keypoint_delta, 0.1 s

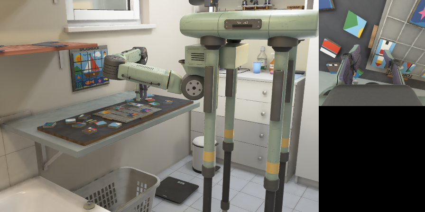R -113 418 1741, 0 100 -1, -38 -1 -93, 59. Base. Camera 490, 0 26 96, 100 2 0

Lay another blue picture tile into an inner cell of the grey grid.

R520500548471500507525500495 B500500500
